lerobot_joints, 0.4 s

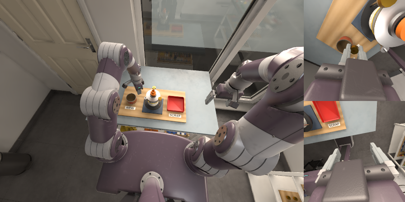R joints 21 4 5 125 0 46 -22, 332 -295 363, 0 0 -100, 0 -100 0, 94. L joints -3 37 24 89 0 29 -57, 479 166 172, 1 0 -100, -86 -51 0, 24. Torso joints 840. Base. Head 7 60. Camera 8 7 878, 49 6 -87, 12 -99 0
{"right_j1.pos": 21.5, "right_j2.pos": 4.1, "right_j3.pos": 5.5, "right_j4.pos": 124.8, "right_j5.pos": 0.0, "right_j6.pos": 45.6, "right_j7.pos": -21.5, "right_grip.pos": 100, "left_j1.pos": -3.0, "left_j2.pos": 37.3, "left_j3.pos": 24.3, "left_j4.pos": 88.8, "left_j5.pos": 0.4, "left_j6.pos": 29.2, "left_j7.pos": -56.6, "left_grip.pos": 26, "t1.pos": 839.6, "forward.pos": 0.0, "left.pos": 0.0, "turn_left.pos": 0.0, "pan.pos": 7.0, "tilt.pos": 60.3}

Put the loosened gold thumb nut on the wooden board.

{"right_j1.pos": 21.5, "right_j2.pos": 4.1, "right_j3.pos": 5.5, "right_j4.pos": 124.8, "right_j5.pos": 0.0, "right_j6.pos": 45.6, "right_j7.pos": -21.5, "right_grip.pos": 100, "left_j1.pos": -2.2, "left_j2.pos": 52.0, "left_j3.pos": 26.7, "left_j4.pos": 79.1, "left_j5.pos": -0.3, "left_j6.pos": 21.4, "left_j7.pos": -82.2, "left_grip.pos": 0, "t1.pos": 839.6, "forward.pos": -0.1, "left.pos": 0.2, "turn_left.pos": 0.0, "pan.pos": 6.9, "tilt.pos": 60.3}
